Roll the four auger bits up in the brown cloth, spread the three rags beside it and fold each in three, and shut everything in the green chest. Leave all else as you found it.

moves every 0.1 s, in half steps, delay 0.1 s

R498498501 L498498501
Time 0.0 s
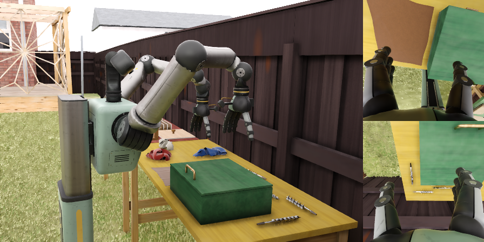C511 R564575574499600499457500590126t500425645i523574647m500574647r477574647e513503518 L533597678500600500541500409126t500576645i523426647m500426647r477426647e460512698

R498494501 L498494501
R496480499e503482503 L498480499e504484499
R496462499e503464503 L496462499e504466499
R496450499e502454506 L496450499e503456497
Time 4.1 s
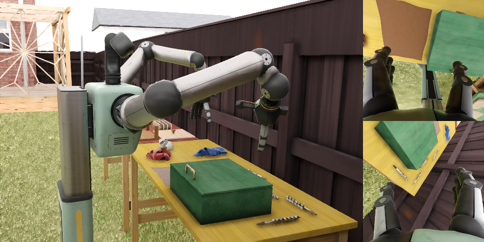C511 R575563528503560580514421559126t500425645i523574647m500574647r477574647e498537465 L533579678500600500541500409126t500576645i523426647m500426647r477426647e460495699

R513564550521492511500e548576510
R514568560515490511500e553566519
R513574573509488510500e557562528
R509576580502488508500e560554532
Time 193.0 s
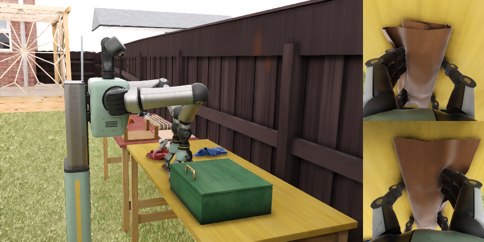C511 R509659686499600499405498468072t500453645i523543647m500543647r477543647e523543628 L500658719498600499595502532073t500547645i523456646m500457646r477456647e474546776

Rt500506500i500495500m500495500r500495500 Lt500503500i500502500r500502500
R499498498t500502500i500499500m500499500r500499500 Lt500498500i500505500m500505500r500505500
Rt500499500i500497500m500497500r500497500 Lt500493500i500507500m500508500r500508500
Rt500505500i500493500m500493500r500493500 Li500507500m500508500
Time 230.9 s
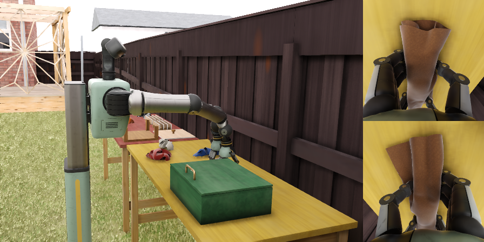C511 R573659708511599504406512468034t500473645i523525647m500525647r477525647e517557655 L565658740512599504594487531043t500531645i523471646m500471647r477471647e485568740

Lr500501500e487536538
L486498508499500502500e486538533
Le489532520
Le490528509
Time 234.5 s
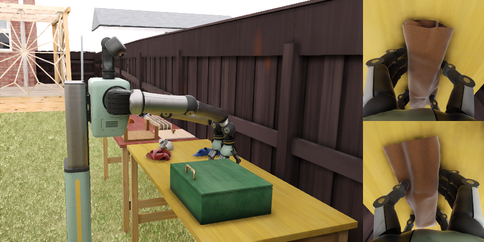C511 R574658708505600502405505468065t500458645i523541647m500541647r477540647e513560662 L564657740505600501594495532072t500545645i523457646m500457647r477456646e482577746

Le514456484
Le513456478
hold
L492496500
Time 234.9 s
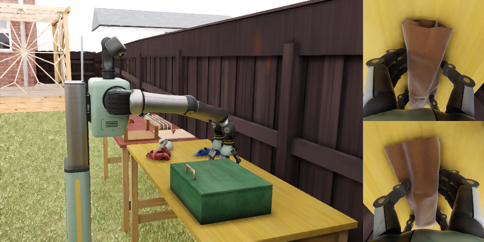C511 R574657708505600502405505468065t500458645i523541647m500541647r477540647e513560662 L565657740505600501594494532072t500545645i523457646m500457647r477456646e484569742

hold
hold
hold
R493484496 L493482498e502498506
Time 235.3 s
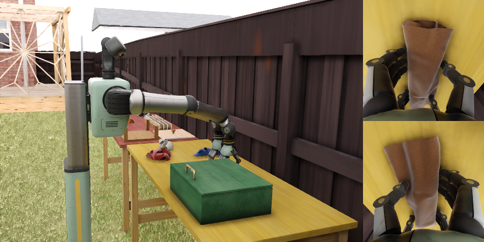C511 R574658708505600502405505468065t500458645i523541647m500541647r477540647e513560662 L564657740505600501594495532072t500545645i523457646m500457647r477456646e484569742

R493470496 L493468498e499502511
R495462495499502498500 L493462498e497504513
R495462495 L491464498e497506513
R492460494 L490460501502500499500e497508511
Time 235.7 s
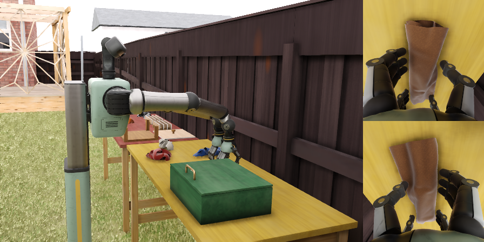C511 R573651708506600501405506468065t500458645i523541647m500541647r477540647e515555660 L564651740505600501594494532072t500545645i523457646m500456647r477456646e484571745

R489458490501500498500 L488458503501502498500e497504511
R484462488 L488460503e497504513
R481464484 L487462497501502498500e496512507
R480466487500500500500 L486466495501500496500e491538496
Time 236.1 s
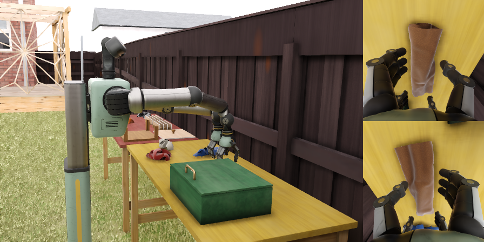C511 R571643706507600502405507468065t500458645i523541647m500541647r477540647e518547651 L563642741508600502595492531072t500545645i523457646m500456647r477456646e483574748

R482468486 L492464500502500493500e486562477
R482472486499500498500 L488470509e483570459
R482472486 L482474511502498499500e486552456
R482472486 L479474507502498499500e492532461
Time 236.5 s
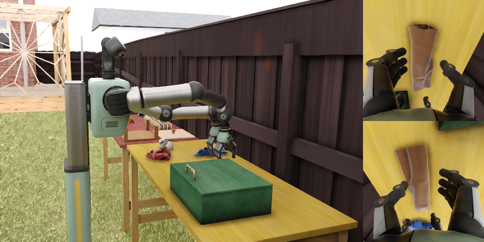C511 R568636704508600502406509468065t500458645i523541647m500541647r477540647e520541644 L562636743511599503594489532072t500545645i523457646m500456647r477456646e480586740

R484472488502500499500 L484474508504500499500e491528467
R487476489 L487482512504498501500e477552475
R487482491 L488482503502500499500e462572481
R488482493 L490478494500502494500e467558486
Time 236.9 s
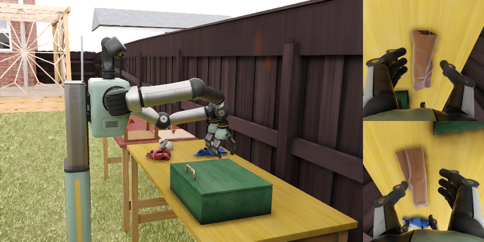C511 R565632701509600503406509468065t500458645i523541647m500541647r477540647e521537639 L559632745510599504594489533072t500545645i523457646m500456647r477456646e474597733

R488482493 L491476496e484526494
R488482493499500498500 L492480502501500496500
R490484492 L493482504
R490484492 L493484504501500498500
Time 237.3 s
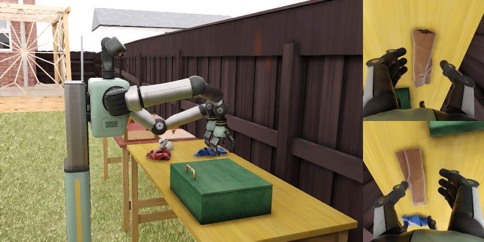C511 R563628700510600503406510468065t500458645i523541647m500541647r477540647e521535636 L558628745514599504594486532072t500545645i523457646m500456647r477456646e472601730

R492486494 L494486502
hold
hold
hold
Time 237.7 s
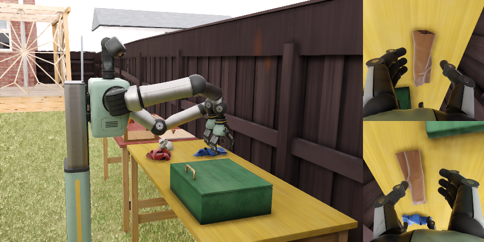C511 R563627699509600503406510468065t500458645i523541647m500541647r477540647e521534635 L558627745514599505594485532072t500545645i523457646m500456647r477456646e472602730

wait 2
R499498502 L498498501
R499500504 L501498502
R499500502
hold
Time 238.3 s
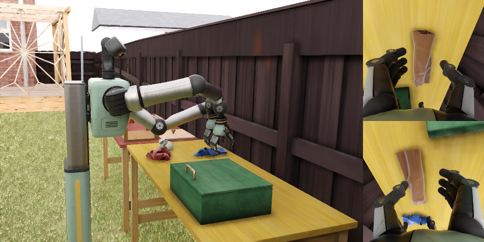C511 R563627700509600503406510468065t500458645i523541647m500541647r477540647e521534636 L558627745514599505594485532072t500545645i523457646m500456647r477456646e472601730

L498498499
hold
R482494494t500503500i500497500m500497500r500497500
R448488485501500502500t500505500i500495500m500495500r500495500e501484473
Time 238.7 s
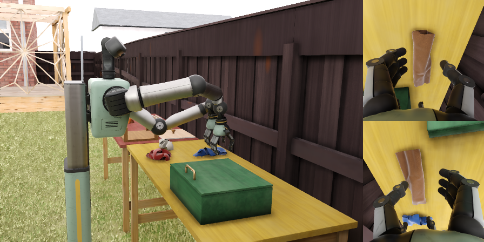C511 R562627699509600503406510468065t500458645i523541647m500541647r477540647e521534635 L558627745514599505594485532072t500545645i523457646m500456647r477456646e472601730

R424484477499500504500e498470461
R414482471500500506500t500505500i500495500m500495500r500495500e498472461
R414482473498498507500t500502500i500499500m500499500r500499500e499480463
R417484474498498507500t500507499i500497499m500496499r500496499e493470473
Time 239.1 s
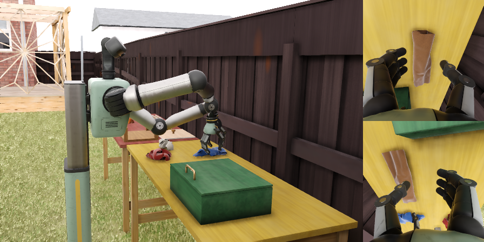C511 R545623694506600502406507468055t500463645i523535647m500535647r477535647e521528625 L558626745515599505594485532072t500545645i523457646m500456647r477456646e472601730

R417484474t500503500i500498500m500498500r500498500e491468473
R415482475498500507500t500506499i500497500m500496500r500497500e494480470
R413482475498498507500t500499500i500499500m500499500r500499500e496488476
R415482475498498507500t500499500r500501500e495488481
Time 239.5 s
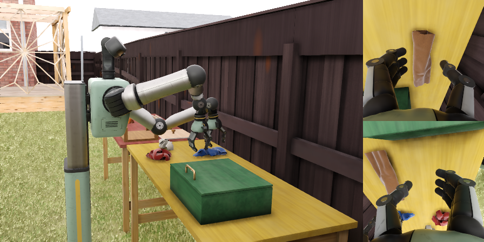C511 R527620688503600501406503467047t500467645i523533647m500532647r477532647e519522619 L558627745514599505594485532072t500545645i523457646m500456647r477456646e472601730

R432486478r500501500e494484483
R464492489e495488495
Re499496502
hold
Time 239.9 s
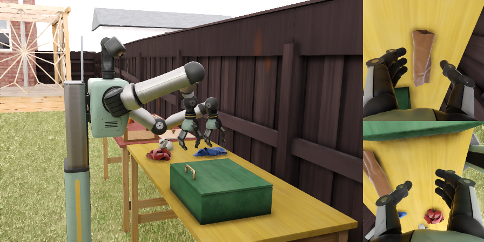C511 R518618685501600501406501467049t500466645i523533646m500533647r477533647e518519616 L558627745514599505594485532072t500545645i523457646m500456647r477456646e472601730

hold
hold
hold
L498496501
L502492501501498498500
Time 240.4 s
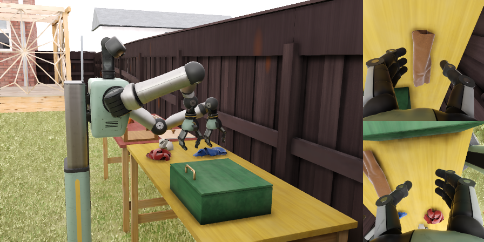C511 R518618686501600500406501466049t500466645i523533646m500533647r477533647e518519616 L558627745514599505594485532072t500545645i523457646m500456647r477456646e472601730

L509484502504494493500
L513474503505490488500
L517466502507488486500
L523458500509486481500
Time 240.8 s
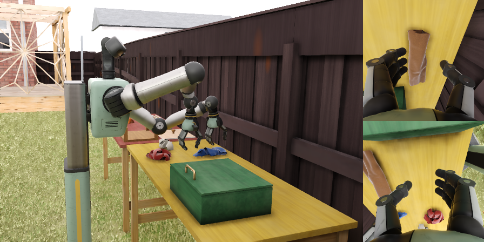C511 R518618686501600500406501466049t500466645i523533646m500533647r477533647e518519616 L562622746521597510590477537072t500545645i523457646m500456647r477456646e473600732

L528450497510484477500
L530446494509482473500
L532442488508482469500
L532440481506482467500e507484527
